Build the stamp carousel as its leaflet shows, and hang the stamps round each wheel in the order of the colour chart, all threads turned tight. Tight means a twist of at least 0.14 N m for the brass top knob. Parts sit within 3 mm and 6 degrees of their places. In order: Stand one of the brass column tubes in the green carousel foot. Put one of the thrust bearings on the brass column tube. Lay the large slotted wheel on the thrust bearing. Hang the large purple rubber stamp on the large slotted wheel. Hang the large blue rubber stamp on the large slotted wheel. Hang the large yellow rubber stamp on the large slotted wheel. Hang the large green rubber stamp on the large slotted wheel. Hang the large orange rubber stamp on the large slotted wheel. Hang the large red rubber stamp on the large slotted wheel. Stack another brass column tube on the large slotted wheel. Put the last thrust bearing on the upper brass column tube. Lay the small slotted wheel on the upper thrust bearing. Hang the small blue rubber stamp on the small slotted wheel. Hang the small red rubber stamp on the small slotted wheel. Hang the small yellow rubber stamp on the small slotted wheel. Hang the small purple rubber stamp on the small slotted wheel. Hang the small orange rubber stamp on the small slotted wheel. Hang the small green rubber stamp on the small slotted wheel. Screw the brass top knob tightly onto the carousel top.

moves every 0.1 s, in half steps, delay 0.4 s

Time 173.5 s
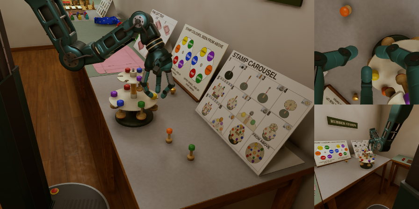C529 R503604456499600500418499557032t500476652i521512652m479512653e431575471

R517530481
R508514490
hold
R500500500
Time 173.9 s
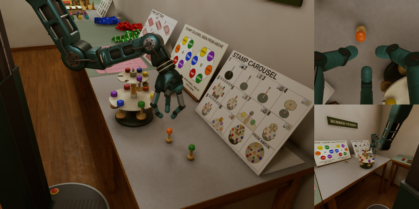C529 R512618446499600500417499556032t500476652i521512652m479512653e434573467

hold
R500502500
R500514500
R498526501
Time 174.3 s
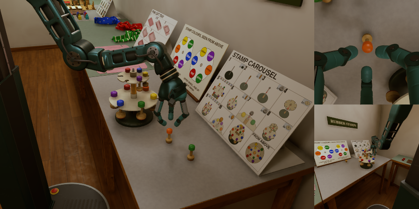C529 R514622443499600500417499556032t500476652i521512652m479512653e436572466

R498534501
R500536500t500503500i498499500m503498500
R500530500t500505500i496498500m505497500
R500518500t500505500i496498500m505497500
Rt500505500i496497500m505497500
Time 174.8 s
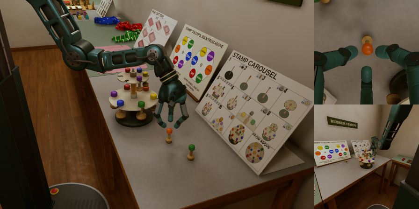C529 R514625443499600500417500556032t500476652i521512652m479512653e435573466

Rt500505500i496497500m505497500
Ri496497500
Rt500503499i496498498m505497498
R500496500t500506497i492495496m509495495
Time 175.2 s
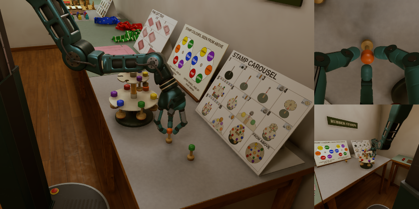C529 R514631443499600500417500556024t500480653i518510653m483510653e435573466

R497478502501498502500t500507496i490494494m510494493
R490454506t500507496m510494494
R470434513500494500500
R451424522500492500500
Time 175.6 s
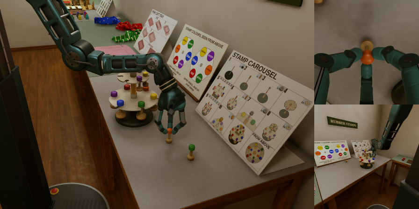C529 R514631443500600500417500556017t500484653i515509653m486508654e435573466

R434422530500492500500
R424422533500492500500
R421426535501490502500
R419432536501490502500
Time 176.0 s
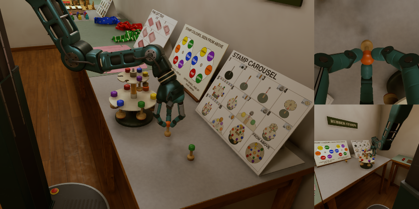C529 R511623445499600500416499554015t500485652i515508652m487508652e433574467

R417438540501492502500
R414444544501492502500
R418456549500492504500
R425472549500492504500
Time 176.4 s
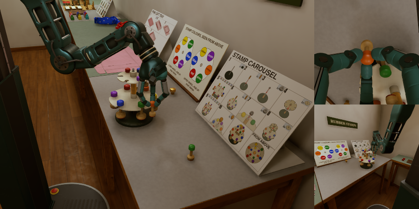C529 R496606451500600500413500549015t500485652i515508652m487508652e422578470

R443488541501494502500
R462498530
R481500516501498502500
hold
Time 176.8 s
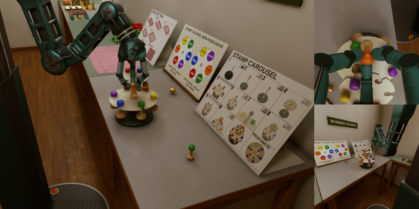C529 R479594461500600500410500544015t500485652i515508652m487508652e413580472

hold
hold
R508502509498500501500
R516500519494500501500
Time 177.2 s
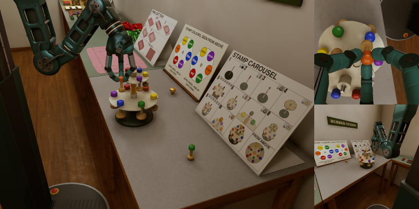C529 R470592467500600500409500541015t500485652i515508652m487508652e406580474

R517500525
R515502526
R513502525
R510506520
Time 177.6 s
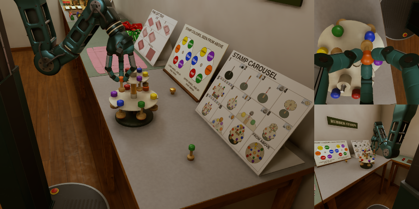C529 R470593468499600500409499541015t500485652i515508652m487508652e407580474

R503514512
R499520505
R497514502
hold
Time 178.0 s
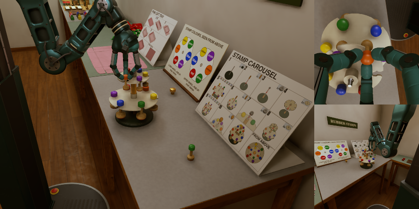C529 R474593473499600497409500541015t500485652i515508652m487508652e411580475

R500504500t500507497i489493494
Rt500508496i489493493m510494494
Ri488493493
Rt500506497i491494495m508495496
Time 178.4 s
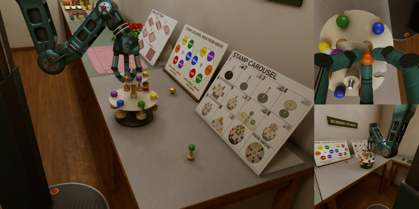C529 R474595475499600497409500540015t500485652i515509652m487508652e409580475

Rt500502499i497498499m503498499
Rt500499500i500500501m500500501
Rt500499500i501501500m499501500
Rt500498500i501501500m498501500
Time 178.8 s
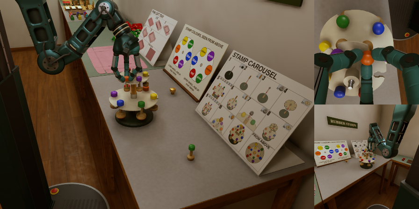C529 R474596475499600498409500540015t500485651i515508652m487508652e409580475

R500502500t500498500i502501499m497502500
Rt500496500i503502500m496503501
Rt500496500m495503501
Ri501501500m495503501
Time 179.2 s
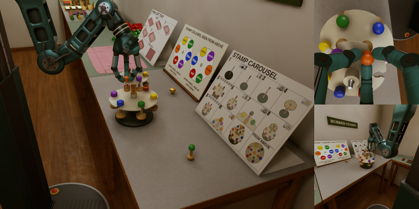C529 R474596475499600498409500540018t500483652i516509653m486508652e409580475

hold
R500498500m496502501
R502480499t500501500
R504464495t500499500i501501500m495503501
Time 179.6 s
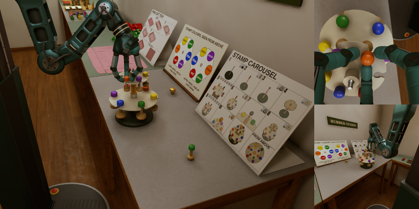C529 R474596475499600498409500540024t500480652i519511652m484509651e409580475

R517462481502502499500t500498501m498501501
R528472465
R547492446503502501500
R561510434503504501500
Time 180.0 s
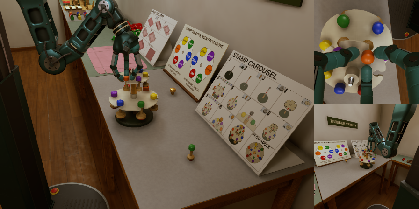C529 R474593475499600498409500541027t500479652i519511652m480511652e410580475

R569526429502506499500
R572536429501506497500i501500501
R572544434501506497500
R572548436501508497500
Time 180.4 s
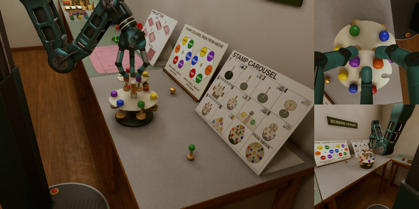C529 R480589468499600499409499542031t500477652i520512652m479512653e419579474

R572550436501508495500
R572550436500506493500
R572552436500506493500
R573552438500506493500
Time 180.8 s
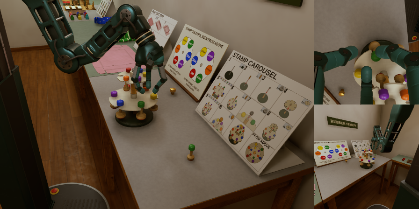C529 R497597451499600501411498546032t500476653i521512653m479512653e427576469

R573552438502506492500
R571552439502506492500
R564548443504506491500
R556542453504506491500
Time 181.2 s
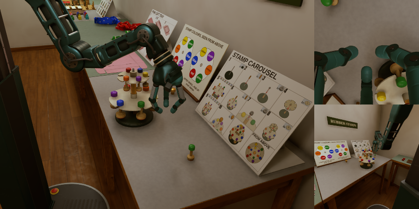C529 R512608437502600503414500551032t500476653i521512653m479512653e435573464

R541532467502504492500
R527520479499504494500
R514510489500502496500
hold
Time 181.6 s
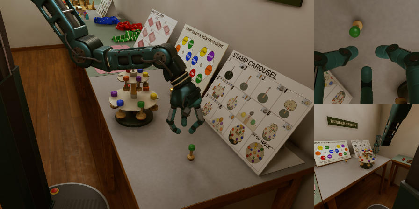C529 R526618425507600505416503554032t500476653i521512653m479512653e445566456

hold
R499500503
R501502502
R501512502
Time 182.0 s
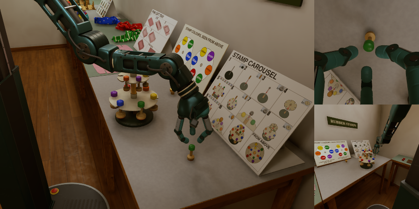C529 R531622420510599506417505556032t500476653i521512653m479512653e450561452

R501524502
R498534501
R498536501t500503500i497498500m503498500
R500530500t500505500i495497500m505497500
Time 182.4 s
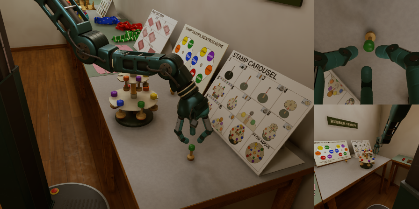C529 R531623420511599506417505556032t500476653i521512653m479512653e450561452

R500518500t500505500i495497500m505497500
R500508500t500505500i494497500m505497500
Rt500501500i498499499m502499499
Rt500505498i494496497m506496497
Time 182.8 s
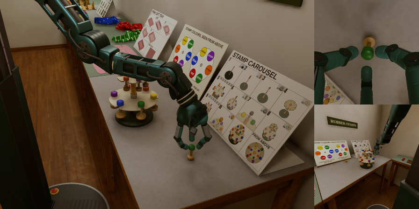C529 R531630421510599506417505556029t500478653i520511653m480512653e451560452

Rt500507497i490494495m510494495
R500498500t500508496i490494495
R500488500t500507497
R500478500
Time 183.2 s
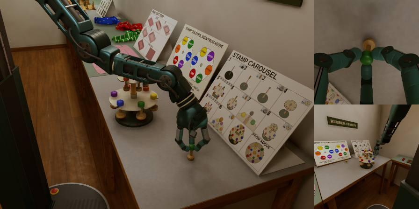C529 R531631421510599506417505556019t500482653i515509653m484509653e451560452

R500482500m509495495
Rt500507497
Ri490494495m510494495
R500500500
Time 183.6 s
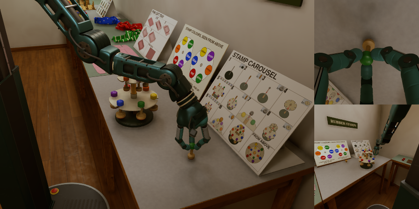C529 R531630421511599506417506556016t500484652i514508652m486508652e451560452

B499500500
B491500500
B477500500
B468500500
R488492500 B469500500
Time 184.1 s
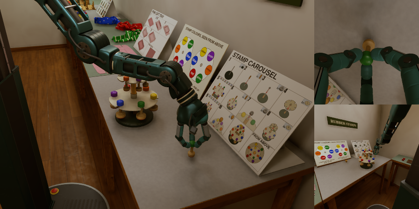C529 R531628421510599506417505556016t500484652i514508652m486508652e450561452

B481500500
hold
hold
hold
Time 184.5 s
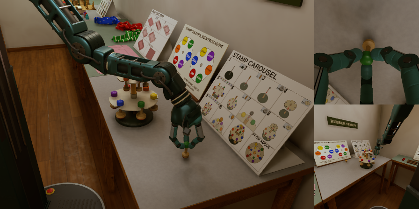C529 R526629421510599506417505556016t500484652i514508652m486508652e443561452

hold
hold
hold
hold
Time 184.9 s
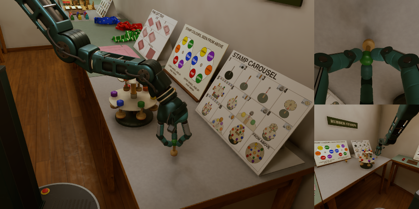C529 R516627420511599506417506556016t500484652i514508652m486508652e437561452

hold
hold
R492486510497500507500
R473464521494498513500
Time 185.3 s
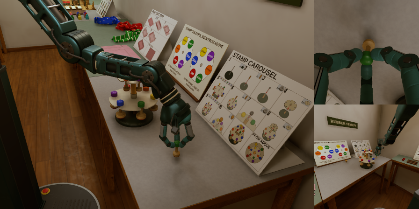C529 R518628420511599506417506556016t500484652i514508652m486508652e438561452

R455446534492496514500
R444436543494496513500
R437434551496496509500
R434436553499496505500
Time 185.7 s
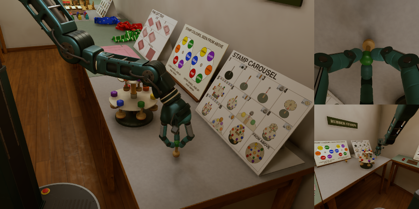C529 R518627421509599505417504556016t500484652i514508652m486508652e437561453

R429444556499496503500
R425448558501496502500
R422452560501496502500t500508496i491493494m509494495
R421454563501496502500
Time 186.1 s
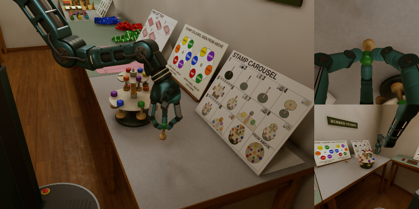C529 R507614429501600500416500554016t500484652i514508652m486508652e430568459

R422460568501496502500i491493494m509494495
R424464568502496503500i491493495m509494495
R426468572502496503500
R428472578
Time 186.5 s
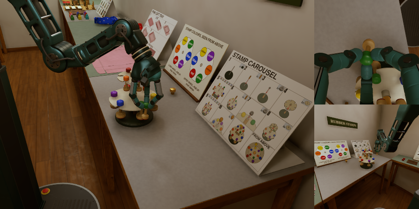C529 R491603442500600500414500552016t500484652i514508652m486508652e418574465

R435482586501498502500
R442490590502498499500
R453498589504500495500
R465502579508500493500
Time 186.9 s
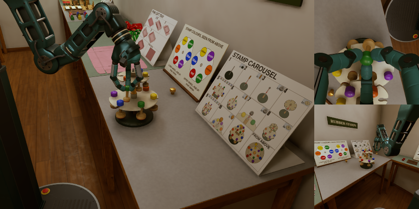C529 R475595456500600500413500549015t500484652i514508652m486508652e408578471

R480504561508500493500
R491504540507500491500
R498504520
R500502507i491493495m509494495
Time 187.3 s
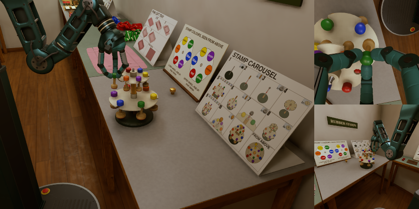C529 R462592475502600501413501549015t500484652i514508652m486508652e398580475

Ri491493495m509494495
Ri491493495m509494495
R502500499t500509496i489492494m511493495
R510500501t500511494i486491492m513491492
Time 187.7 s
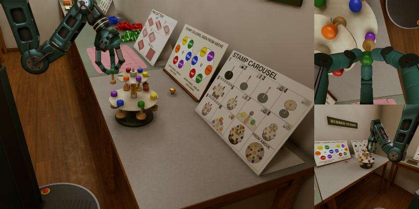C529 R459593484508600505413504549015t500484652i514508652m486508652e393580475

R521502504501500497500i486491492m513491492
R527502502i487491492m513491492
R529502501t500512494i486490491m514491492
R528502500i485490491m515490491
R523506500t500513494i485490491m515490491
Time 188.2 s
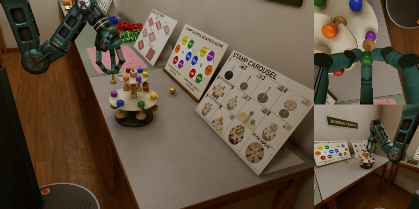C529 R460593484507600505413504549015t500484652i513508652m486508652e394580475

R513512499i485490491m515490491
R504514500i485490491m515490491
R497510499i485490491m515490491
R498504501t500512494i485490491m515490491
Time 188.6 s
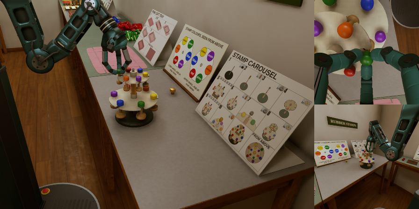C529 R465593485509599505413505549015t500485651i513508652m486508652e398580476

Ri485490491m515490492
Ri486490491m514491492
Ri486490492m514491492
Rt500509496i489492494m511493494
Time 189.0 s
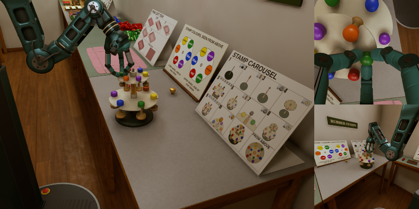C529 R468595485509599505413505549015t500485651i513508652m486508652e398580476

Rt500503498i496497498m504497498
Rt500499500i501500500m499500500
Rt500499500
Rt500498500i502501500m499501500
Rt500498500i502501500m498501500
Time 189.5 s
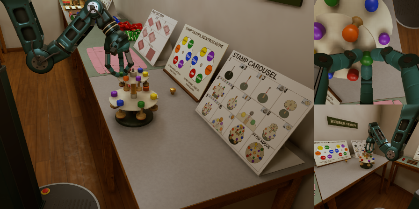C529 R468596485509599505413505549015t500485651i514508652m486508652e398580476

Rt500497500i503502500m497502500
Rt500498500i503502500
Ri503502500
hold
R500496500i502501500
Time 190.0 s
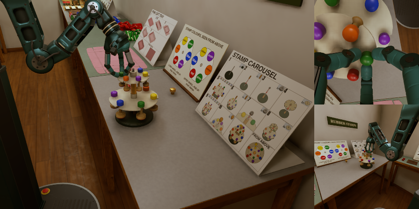C529 R468596485509599505413505549019t500482652i515509652m484509652e398580476

R498478501498500501500
R497462507498498501500t500497500i504502501m498501500
R498460524496492505500t500493501i506503501m495503500
R501470544495486508500t500493501m495503500
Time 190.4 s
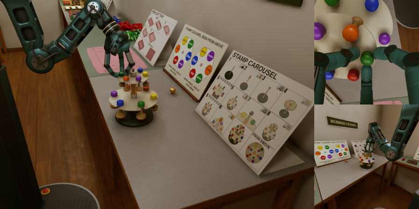C529 R468596485509599505413505549025t500480652i518510651m481511652e398580476

R514488566495480508500
R529510583495474508500m498501500
R542534589497472507500t500499500
R546552585498472504500
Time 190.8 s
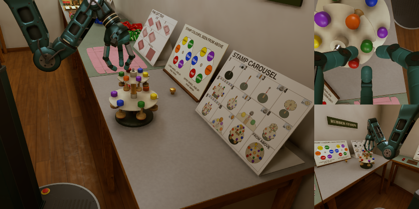C529 R467589488506600503411504545034t500475652i523513652m479512652e403579478

R549564578499472503500
R550570573501470502500
R550574568502472499500
R552576567502472499500
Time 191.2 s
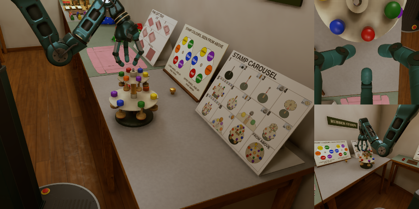C529 R474592505501600500404500528039t500472653i525514653m476514652e411576485

R548572562502474499500
R543564553503476498500
R532550539503482498500
R523534526502488499500
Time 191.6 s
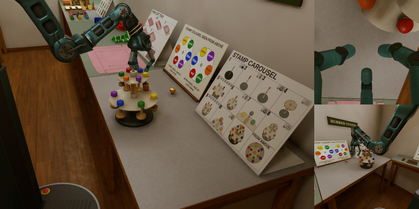C529 R484607521499600499400499507040t500472652i525514653m476514652e414574490

R512516512
hold
R500500500502500499500
R500500500
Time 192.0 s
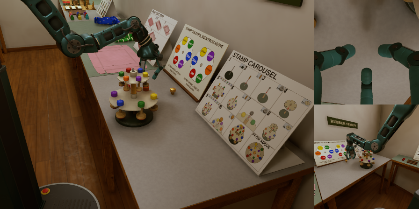C529 R492620531499600500400498491040t500472652i525514653m476514652e420571494

B501500500
B510500500
B525500500
B538500500
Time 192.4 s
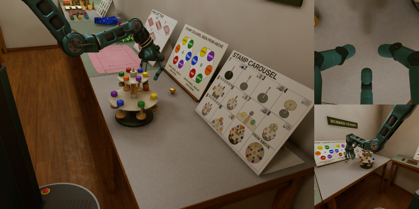C529 R493621532499600500401499490040t500472652i525514653m476514652e421570495

B542500500
B535500501
B520500501
hold
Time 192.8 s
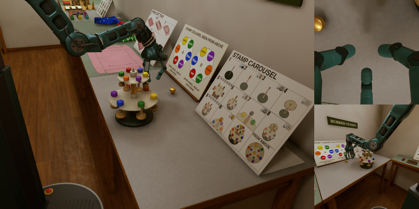C529 R496620532500600500401500490040t500472652i525514653m476514652e426571495

hold
hold
hold
hold
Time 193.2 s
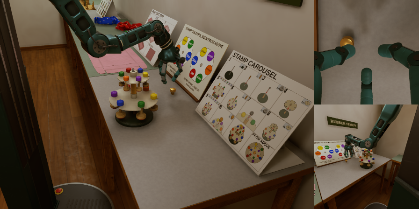C529 R515622533498600500401498490040t500472652i525514653m476514652e440570496

hold
hold
hold
hold
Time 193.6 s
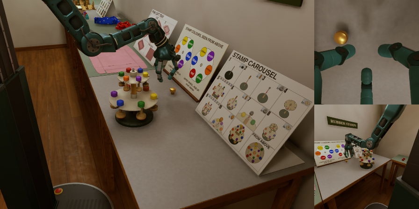C529 R510620533500600500401500490040t500472652i525514653m476514652e439571496

R509512507
R528530516
R540544525
R542548528
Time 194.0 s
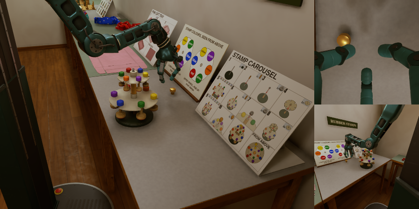C529 R512621533499600500401499490040t500472652i525514653m476514652e440571496

R534540526
R523530519
R511532510
R504536502t500503500i497498500m502499500
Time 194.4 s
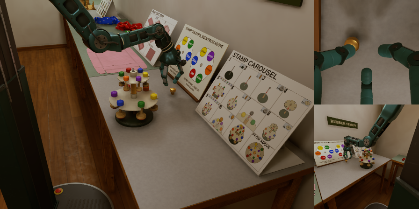C529 R518628536498600500401498490040t500472652i525514653m476514652e444567498

R503528501t500505500i495497500m504498500
R502518499t500505500
R500508500t500505500i495497500m504498500
Rt500505500i496497500m504498500
